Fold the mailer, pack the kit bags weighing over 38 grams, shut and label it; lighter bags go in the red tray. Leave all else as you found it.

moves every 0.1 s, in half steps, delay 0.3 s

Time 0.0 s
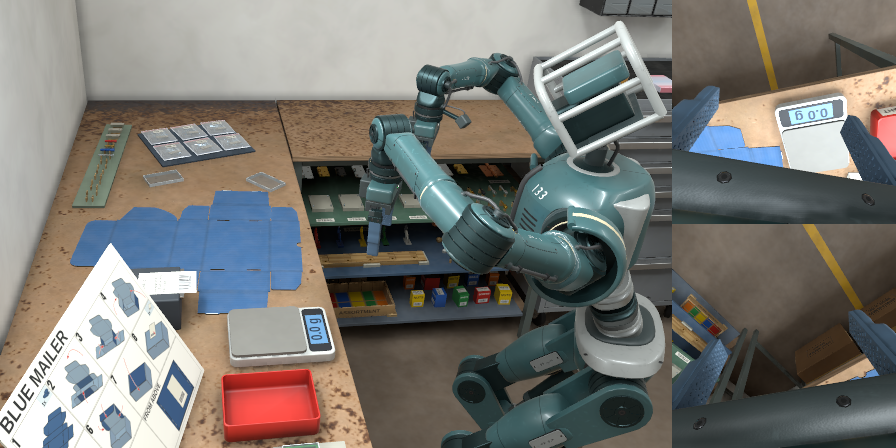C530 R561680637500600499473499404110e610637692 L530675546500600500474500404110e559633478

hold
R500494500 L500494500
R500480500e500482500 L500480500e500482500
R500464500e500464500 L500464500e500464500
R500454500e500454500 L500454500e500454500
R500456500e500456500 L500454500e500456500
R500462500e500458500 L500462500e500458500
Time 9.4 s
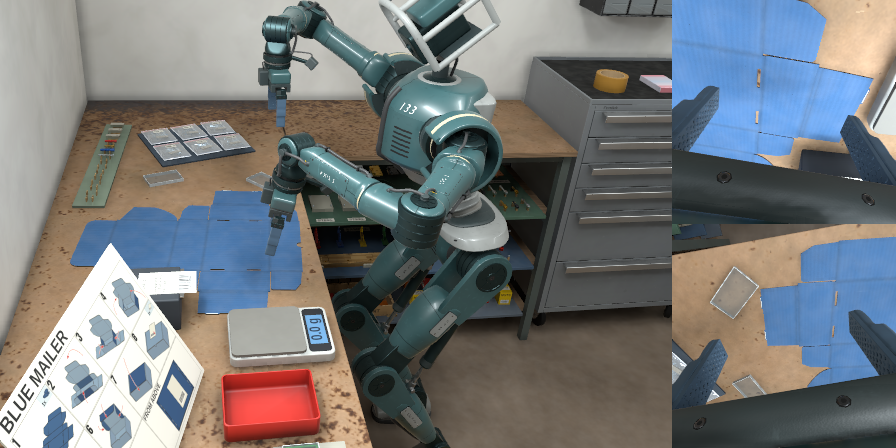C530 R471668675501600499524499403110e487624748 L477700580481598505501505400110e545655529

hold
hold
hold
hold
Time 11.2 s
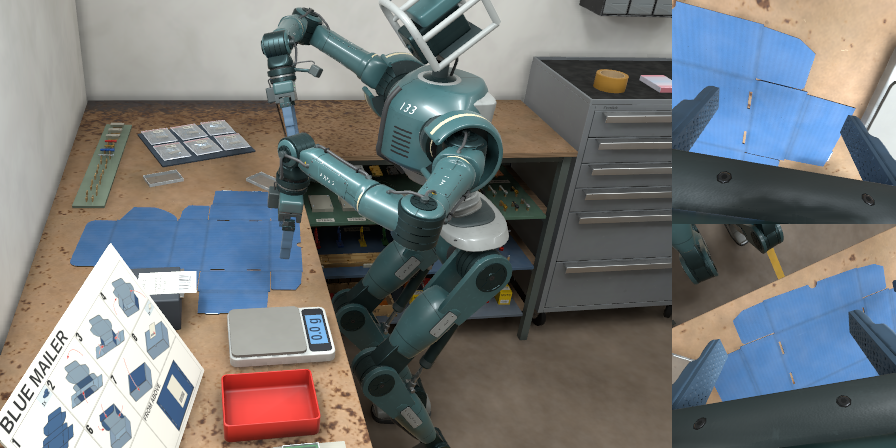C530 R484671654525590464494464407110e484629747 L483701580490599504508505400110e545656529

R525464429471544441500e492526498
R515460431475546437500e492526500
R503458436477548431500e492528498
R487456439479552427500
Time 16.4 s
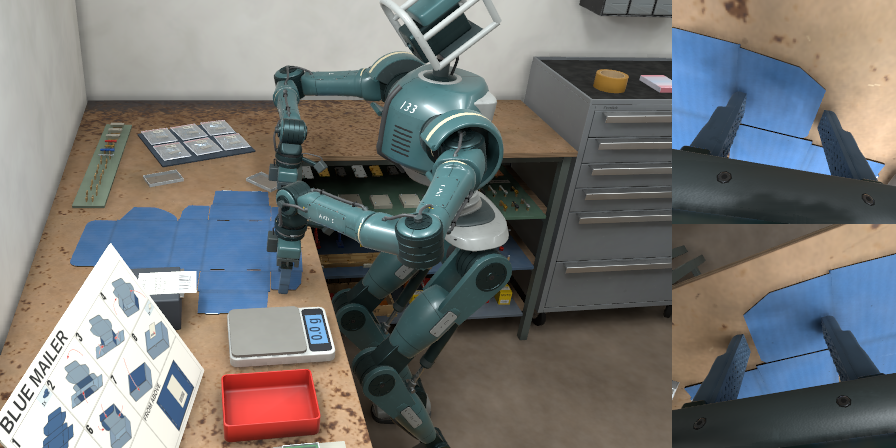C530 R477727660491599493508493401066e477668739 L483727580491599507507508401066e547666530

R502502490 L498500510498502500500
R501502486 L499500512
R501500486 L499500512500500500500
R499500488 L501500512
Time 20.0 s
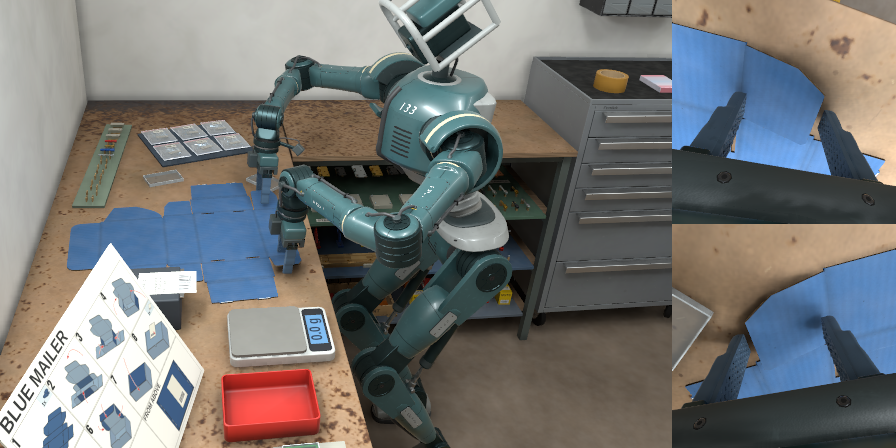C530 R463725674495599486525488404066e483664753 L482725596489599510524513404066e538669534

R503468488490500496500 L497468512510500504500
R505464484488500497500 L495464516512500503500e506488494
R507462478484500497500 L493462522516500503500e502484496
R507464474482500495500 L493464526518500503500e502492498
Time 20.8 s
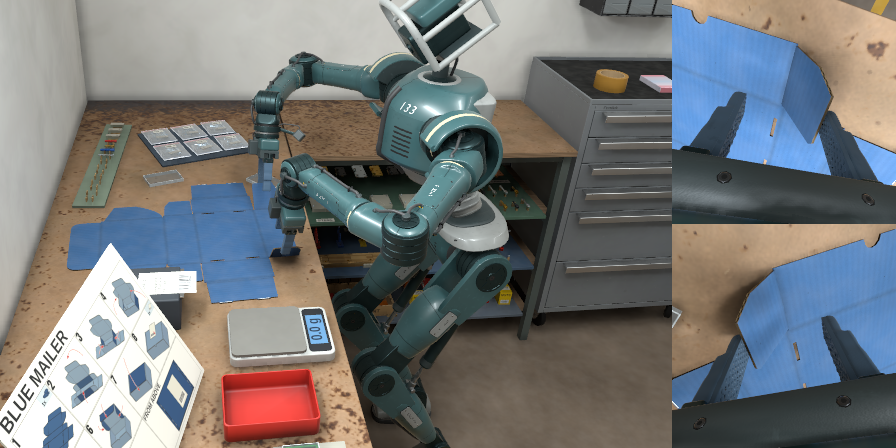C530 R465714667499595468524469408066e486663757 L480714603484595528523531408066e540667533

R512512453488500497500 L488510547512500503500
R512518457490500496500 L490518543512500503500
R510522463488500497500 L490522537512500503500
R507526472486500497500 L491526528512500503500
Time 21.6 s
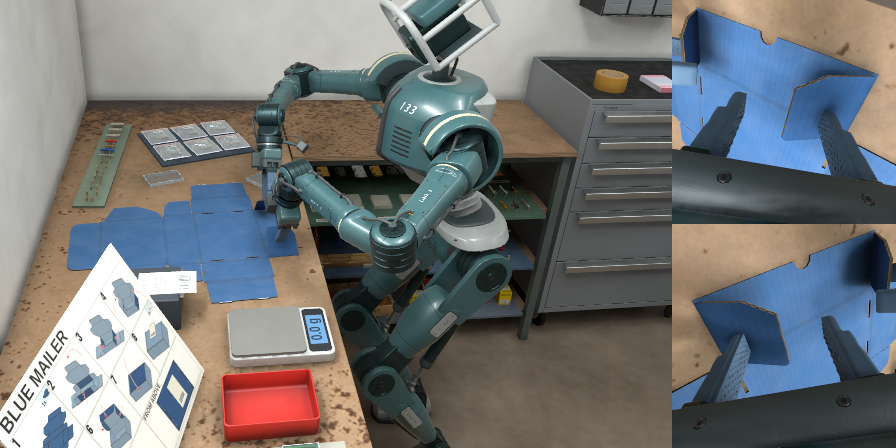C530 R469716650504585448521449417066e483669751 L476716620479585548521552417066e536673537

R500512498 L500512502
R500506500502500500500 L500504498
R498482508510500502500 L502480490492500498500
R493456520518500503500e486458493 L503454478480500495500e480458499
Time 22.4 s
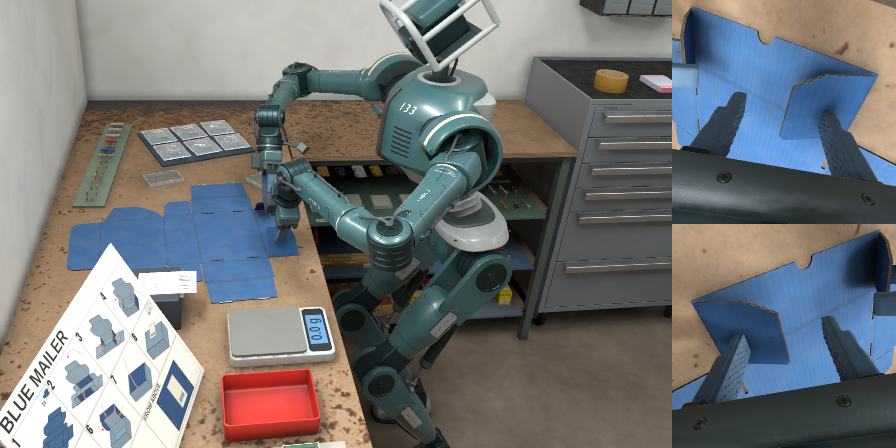C530 R468714651503589454522455414066e482668750 L476714619481589542522546414066e535673537

L500498500
L500500500
hold
hold
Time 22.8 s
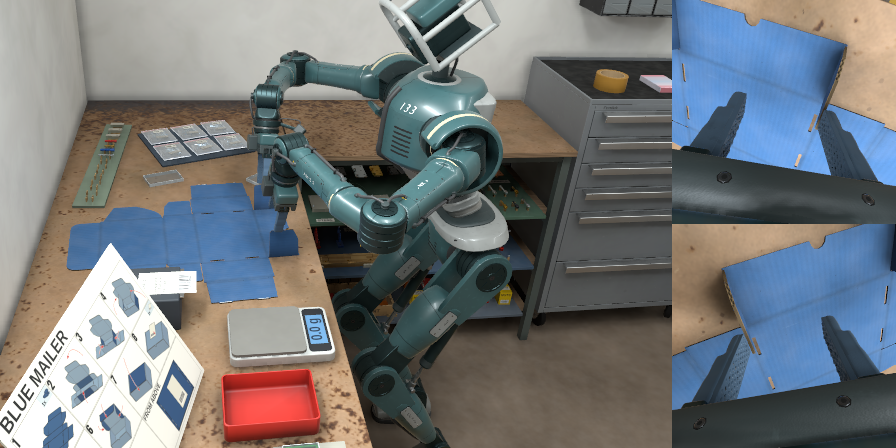C530 R465706655499594467524468408066e479659747 L475706613484594529523532408066e530664539

hold
L500502500
hold
hold
hold
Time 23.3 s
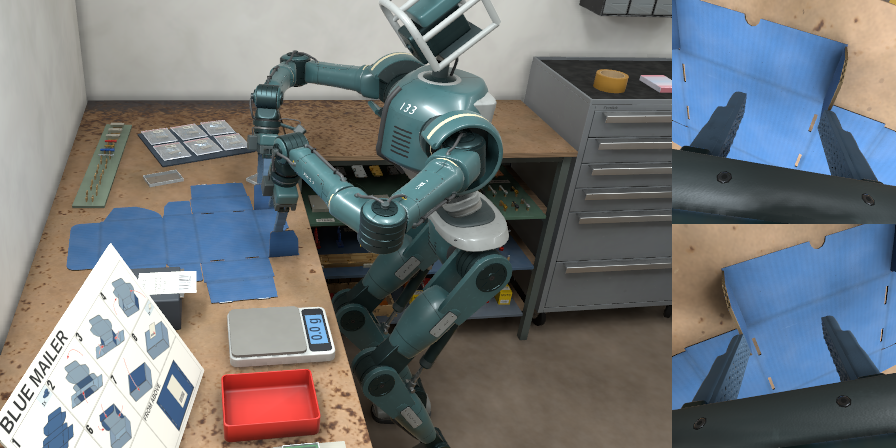C530 R465706655499594467524468408066e479660747 L475706614484594529523532408066e530664539

R461494522508500502500 L476494461492500498500
R424488546518500503500 L456488422484500495500
R415496566520500503500 L455498400482500493500
R423512576518500503500 L467512395482500493500
R426520583518500503500 L475520393482500493500
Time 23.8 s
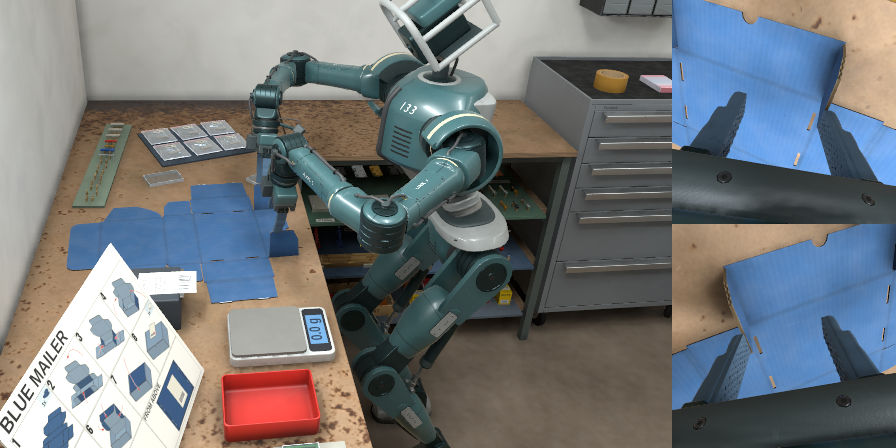C530 R462706657498595469524470408066e479659747 L474706611484595527523530408066e530664539

R426522583520500501500 L475520393484500493500
R426520583518500501500 L475522391484500495500e512492491
R431520577516500501500 L477520399484502495500e506492496
R458512550512500501500 L487510437e502494498
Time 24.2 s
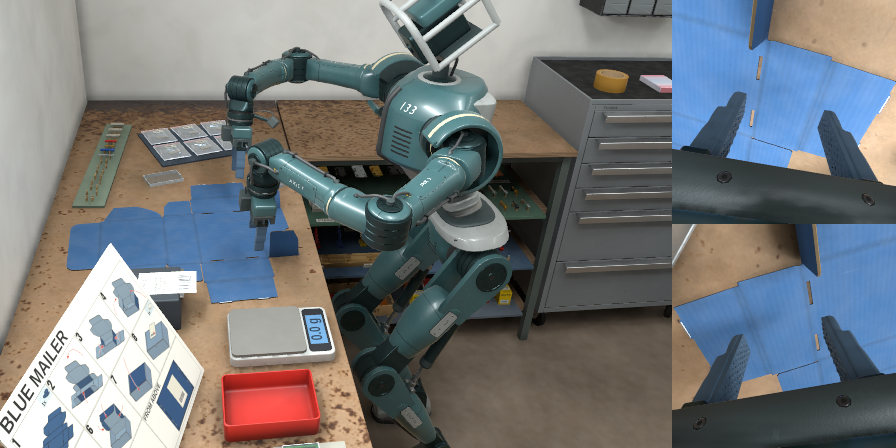C530 R447706670497598481524482405066e480658749 L466706591489598516524518405066e532662537

R485504517 L497504478496500498500
hold
hold
hold
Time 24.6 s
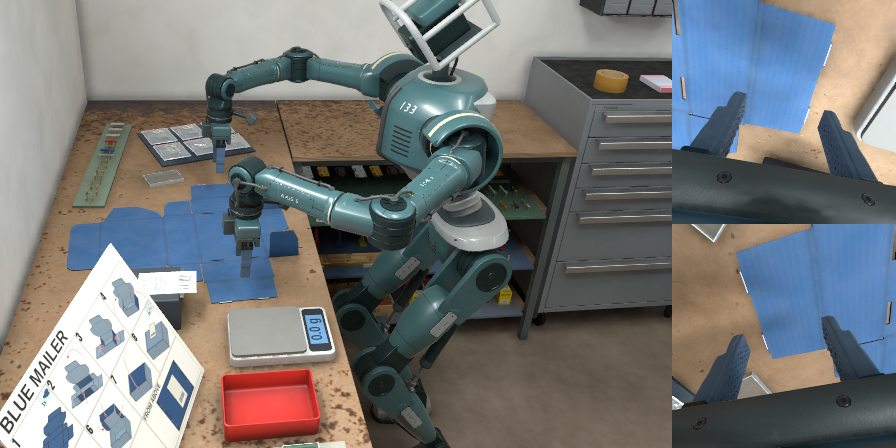C530 R432711688497600493525494403066e481658750 L461711569494600505524506403066e534660536

hold
R502500498 L500500502
hold
L500500502
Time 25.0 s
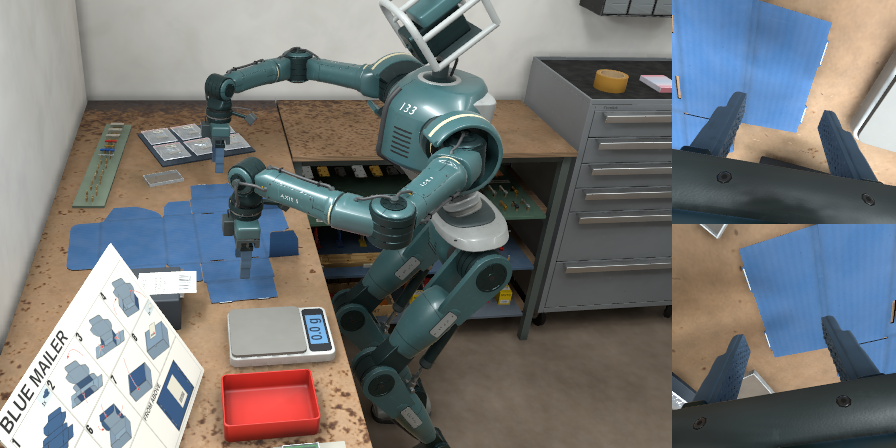C530 R432710688496600494525495403066e481658750 L462711568494600504524505403066e534660536

hold
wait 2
R498542500496498500500 L502542498502498502500
R498582500494498498500e504528504 L504582496504498502500
R498580500496500498500 L502580496
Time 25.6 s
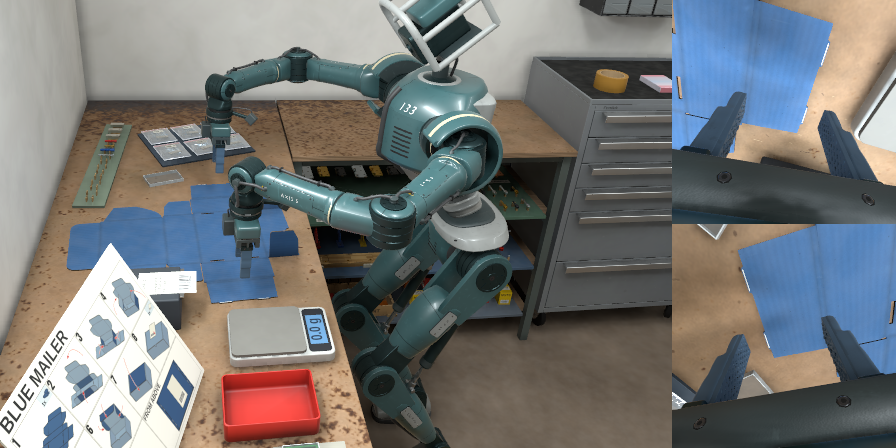C530 R432710688496600494525495403066e481658750 L462711569494600504524505403066e533660536

R500548498 L500550500502500502500
R502528500 L500528502
R500516500 L502518500
L500508500
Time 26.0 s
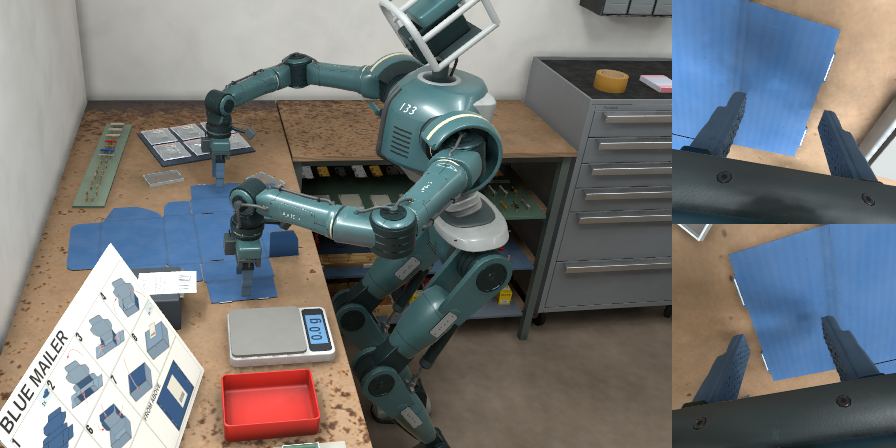C530 R431723688497600491525492404066e481662750 L462723568493600506525507403066e535665535

R500504500
hold
hold
R500504496500500500500 L498504502500500498500
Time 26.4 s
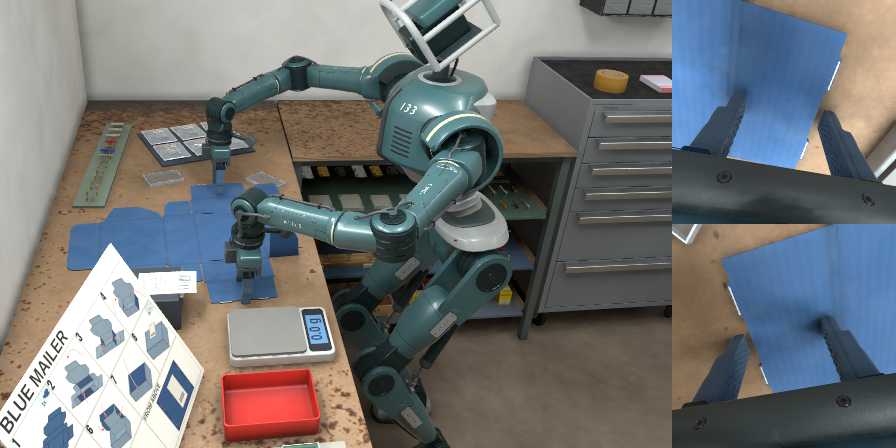C530 R432726688497600491525492404066e481664750 L462727568492600506525508403066e535667536

R502502494502500500500 L498502506498500498500
R502502490 L496500510
R503502486500498500500 L497500512500500500500
R503500488 L496500510
R503500488500500500500 L498500508500500500500
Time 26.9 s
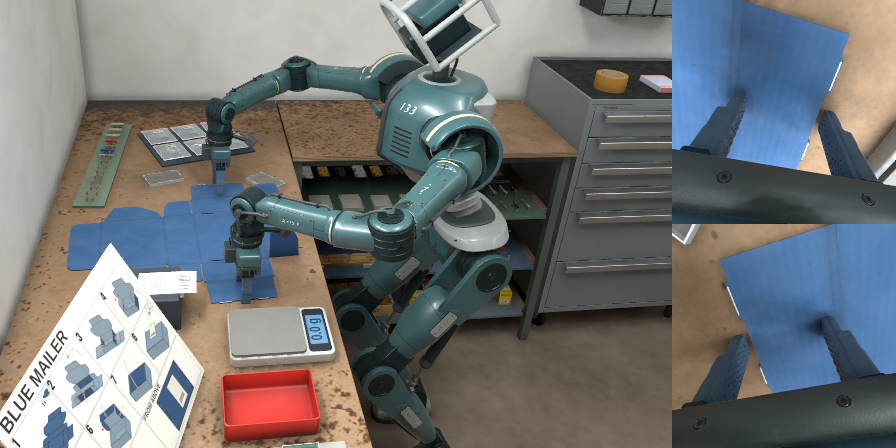C530 R432727687496600493525494403066e481664749 L462727569494600504525506403066e534667536

R503500488500500500500 L498500510500500500500
R504500490500500500500 L498500510498502500500
R504498492506498502500 L496498510494502498500
R504496492512498503500 L496496510490502496500
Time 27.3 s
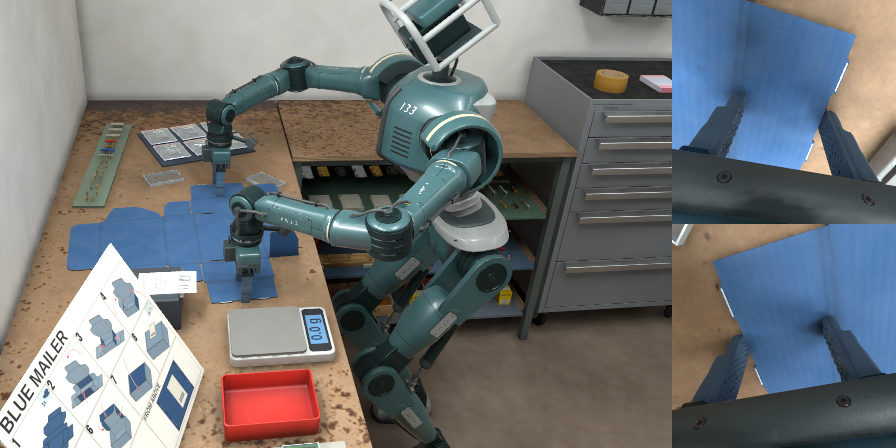C530 R432727686496600495525496403067e480664748 L462727570494600503526504403067e533667537

R504494490516500505500 L496492510486500497500
R502490490516500505500 L496488510482500497500
R503484488516498505500 L497482512484502497500
R503476486510498504500 L497476516488502497500
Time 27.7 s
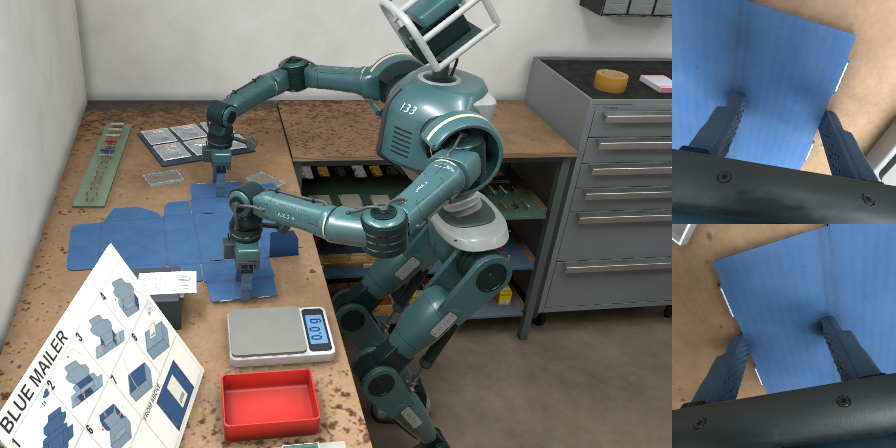C530 R432726686494600502525504403067e479663746 L462727570496600495526497403067e531667538

R505468480500498500500 L497470520500502500500
R507464476488500497500 L495466524512502503500e500486498
R509464472478500495500 L493464526522500505500e512486489
R509466470472498493500 L491464530528500507500
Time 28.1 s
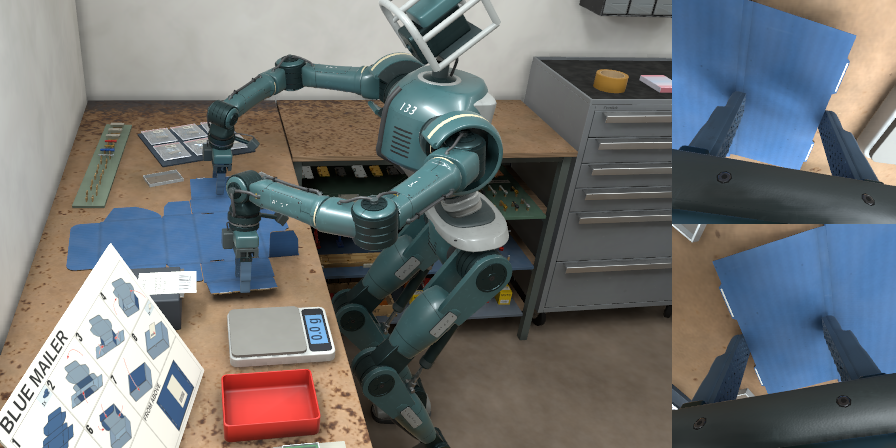C530 R432722686491599514525516404067e477661741 L461722571499599483525484405067e527664541

R511470467470498491500 L491468532530502509500
R507474474472500491500 L493474526528502509500
R492486510 L499486486
R474494541494500500500e511494524 L498494450506500502500
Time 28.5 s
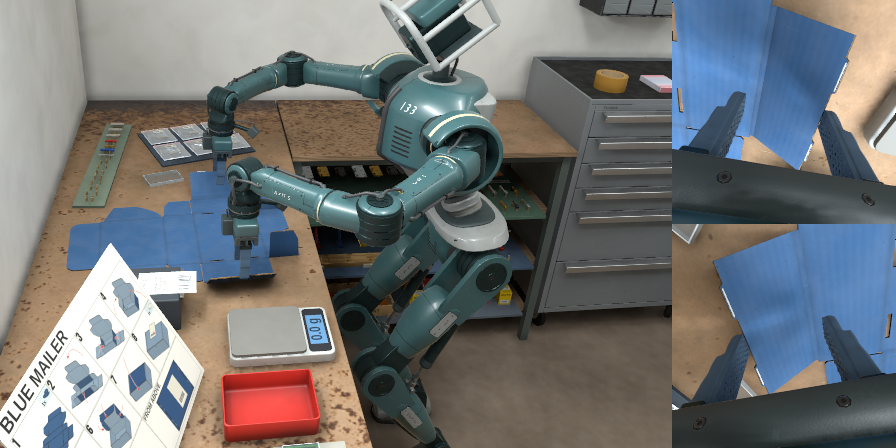C530 R433714681494600500525501403067e477659743 L460714575495600498526499403067e528662540

R447492518498500508500e498490496 L462492458496498508500
R427490469499500516500e480492457 L420490492491498516500
R425498433499502520500 L399496521491500518500
R434502419499502520500 L402502537491500518500
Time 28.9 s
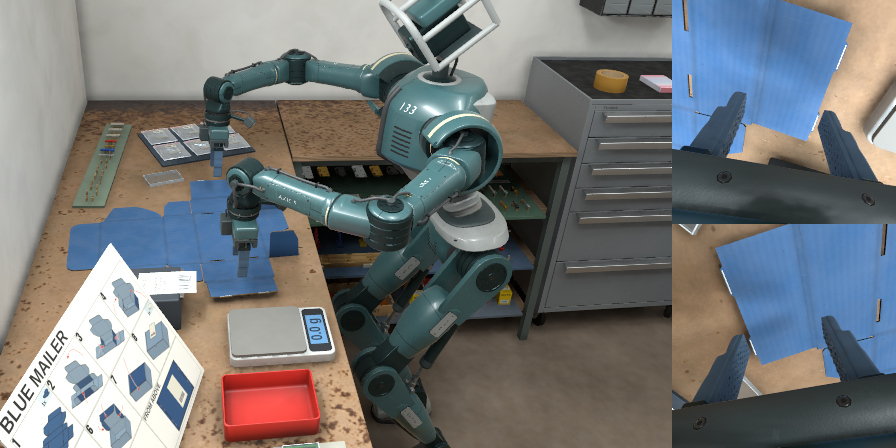C530 R430711685495599490525492404066e480658748 L459711570492599507525508404066e532662537

R448506406499500518500 L408506554493498516500
R460510406497500516500 L419510562495498514500
R477508437496502510500 L450508542496500510500
hold
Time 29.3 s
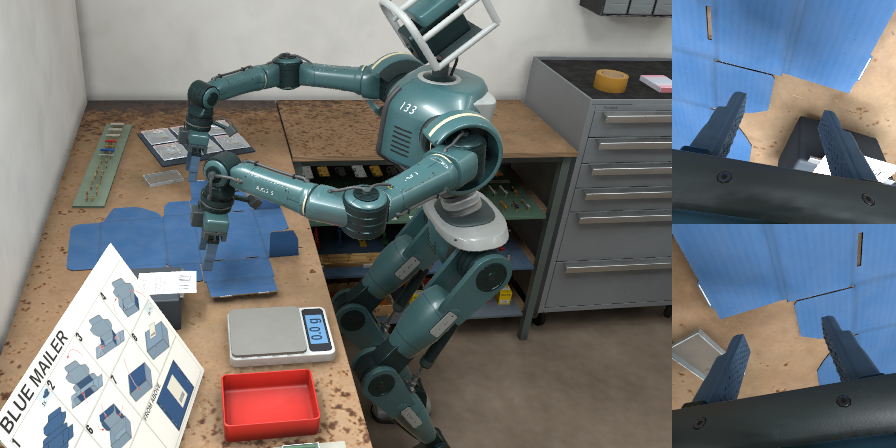C530 R415711671482598490525494403066e474658735 L439711575479598500525505403066e522661545

R500498498500500502500 L498498502
hold
hold
hold
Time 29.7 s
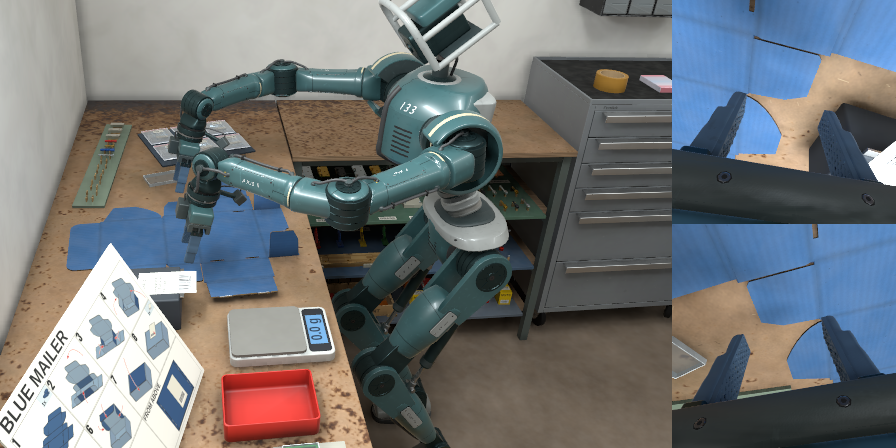C530 R410712660477597489525495403066e472659724 L430712582474597498525505403066e514662554

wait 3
R498536502496500500500 L502538498504500502500
R496570502494500498500 L502572496506498502500e510530494
R496570500e504528500 L500572498
R498546496 L498544502502500500500
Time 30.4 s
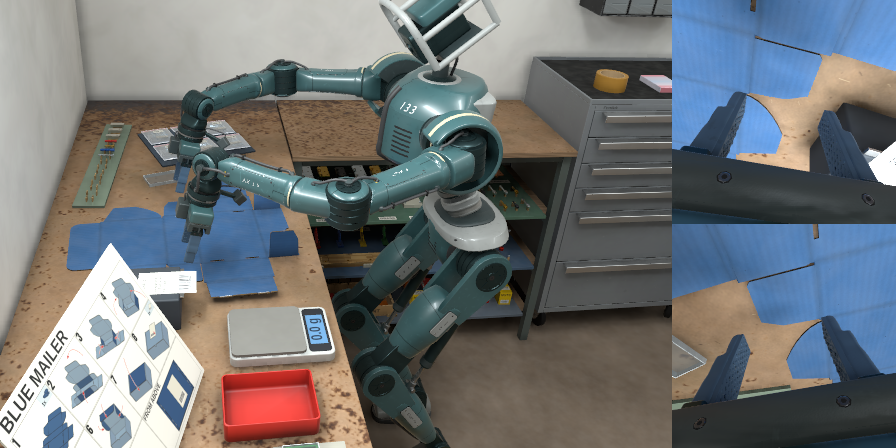C530 R410712660476596489525495403066e472659724 L430712582474596498525505403066e514662554

R500526498 L500526502
R500518500 L500518500
L500508500
R500506500
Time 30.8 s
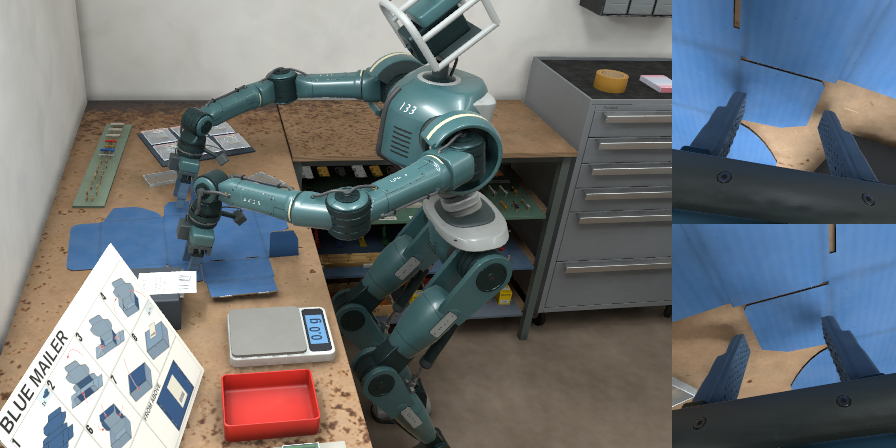C530 R410724660477596486525492404066e472665724 L430725582473596501525508404066e515667554

hold
hold
R502504498502500500500 L498504504500500500500
R502502494 L498502506498500500500
R504500490502500500500 L496502510
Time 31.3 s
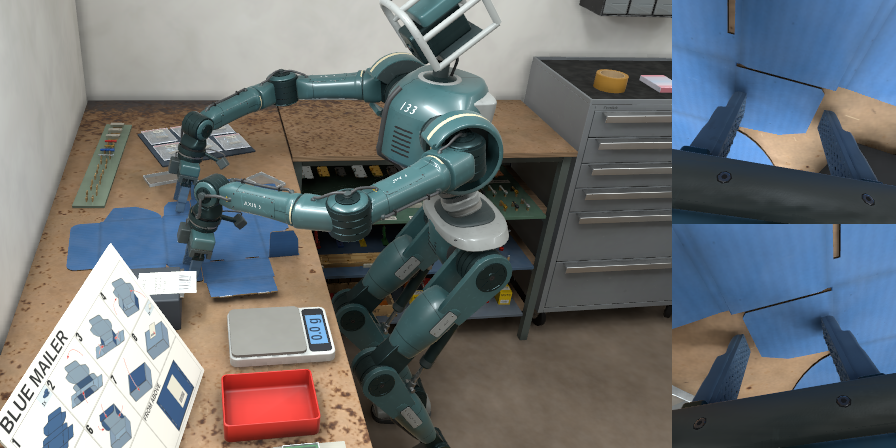C530 R410726660476596486525493404066e472666723 L430726582473596501525508404066e515668555

R503500488 L497502514
R502500490 L497502514500500500500
R502500490 L497502512
R504500490500500500500 L497502512500502500500
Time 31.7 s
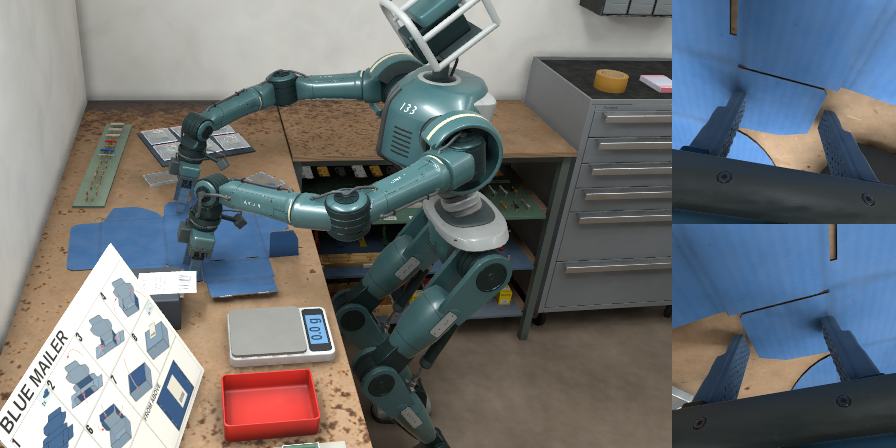C530 R410726659476596488525494403066e472666722 L430727583473596499526506404066e514668555

R504500490502498500500 L499500512500502498500
R504498490506498502500 L499500512496502498500
R504496490510498504500 L499498512490502498500
R504494490516498505500 L497494512484502497500
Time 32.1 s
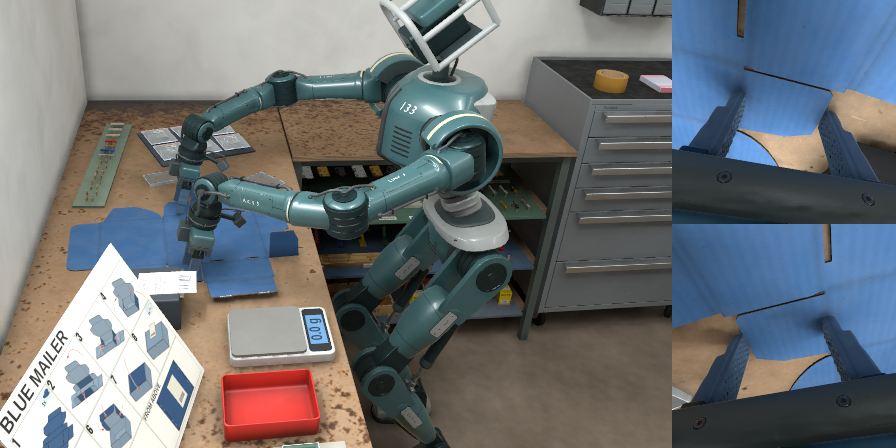C530 R410726659476596490525496403067e472665721 L430727583474596497526504403067e513668556

R503490488518500505500 L497490512482500495500
R503484486516500503500 L497484514484500495500
R503476484510498504500 L497476516490502496500
R505468480500498500500 L495470520500502500500
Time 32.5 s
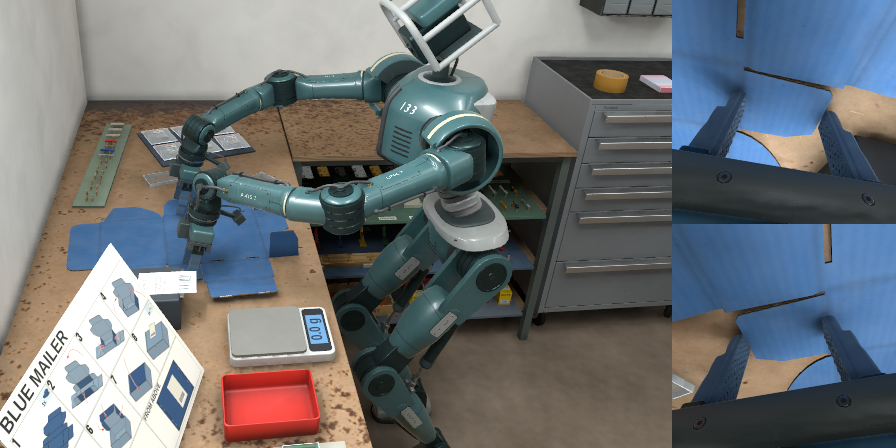C530 R410725659473596499525506403067e471664717 L430726583476596488526495403067e511667559

R507466478488498497500 L495466524512502503500
R509466474478498495500 L493464528522502507500
R507468478474498493500 L495468524526502507500
R500484500478500493500e501494532 L502484500522502505500
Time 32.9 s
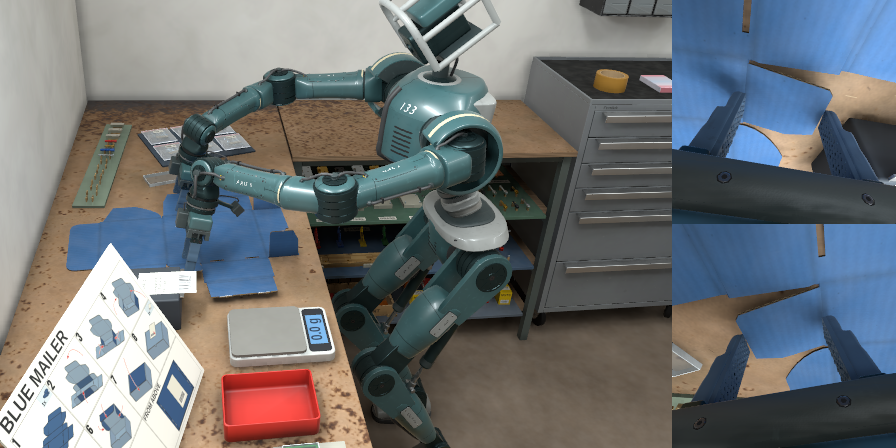C530 R410721657471595508524515404067e471661713 L429721585479596480526485405067e508664563

R493504528484500495500 L509504472516500503500
R490524537488500497500 L510524463514500503500e526510463
R493540528486500497500 L507540474514500503500
R497546512488500497500 L502546490512500503500
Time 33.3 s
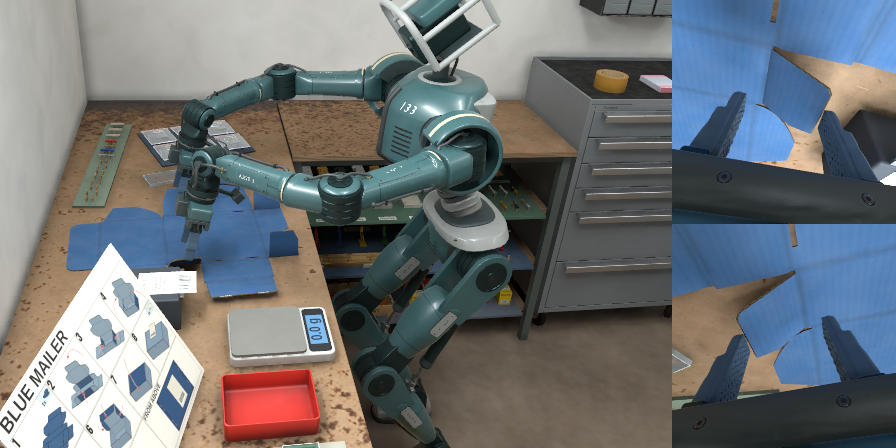C530 R411715655475597493525500403066e471659718 L429715587475597494525500403066e511663559

R500538500490500496500 L498538502510500504500
R504518490490500496500 L496518510510500504500
R503498488488500497500 L496498510512500503500
R504484490488500497500 L498482510512500503500
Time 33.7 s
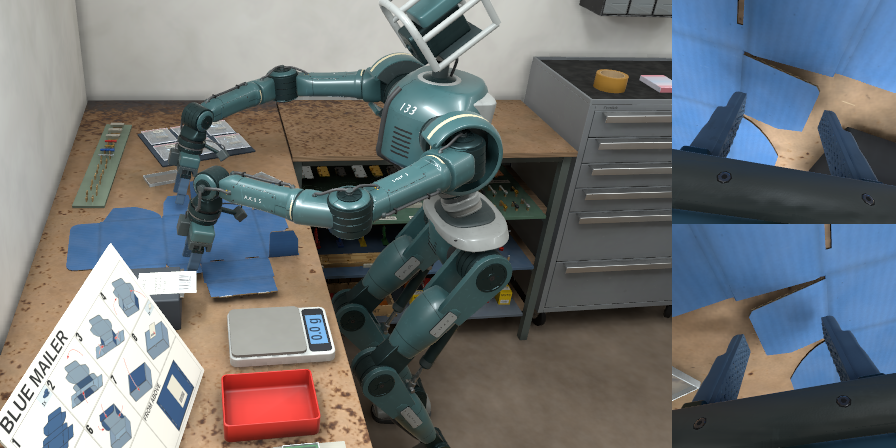C530 R410721661477596485525491404066e472664725 L430721582473596502525509404066e516667553

R502476490490500498500 L498476510510500502500
R503468488490500498500 L497470512510500502500
R503462484486500497500 L495462516512500503500
R505462478484500495500 L495462522516500505500
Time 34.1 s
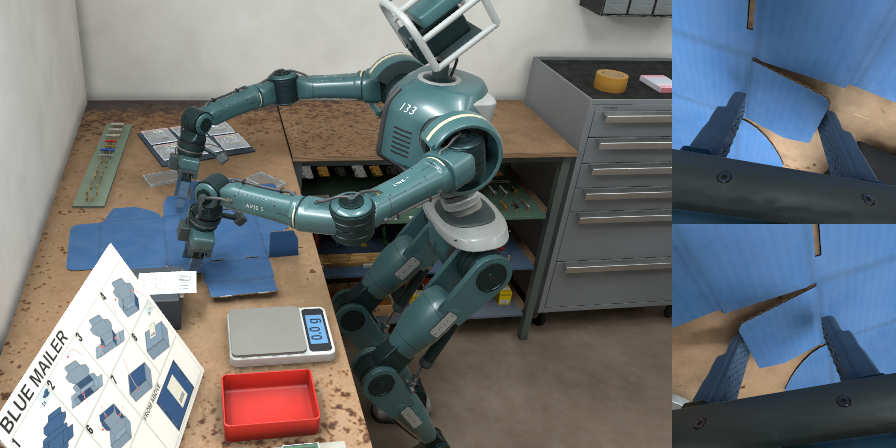C530 R410723658479595476525482405066e473666726 L430723584470595511525519405066e517669552

R507464474484500495500 L493462528518500505500
R510468465482500495500 L491468532518500505500
R512476461482500495500 L490474539518500505500
R512490457484500495500e500500492 L488488543516500503500
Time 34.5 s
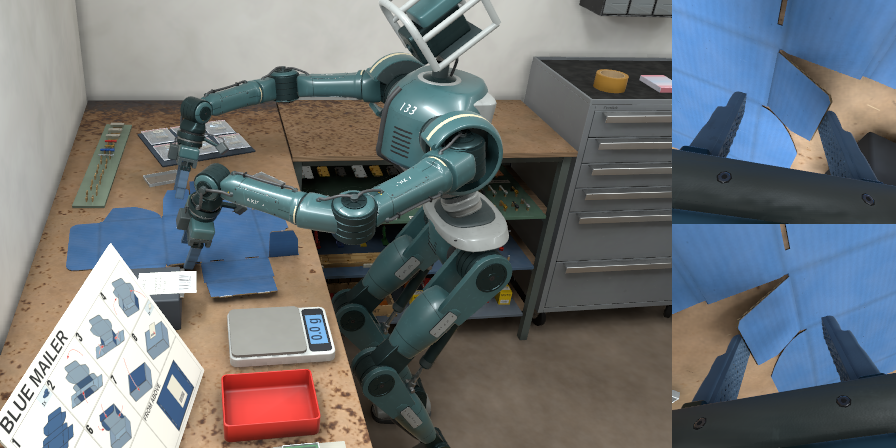C530 R411715655481593467524472407066e473665728 L429716587468593520524528407066e517668551

R512500453486500497500e497506484 L488502547514500503500
R512510455488500497500e499516482 L488512545512500503500
R512520457490500496500e499518480 L488518543510500504500
R508524466488500497500 L490522537512500503500
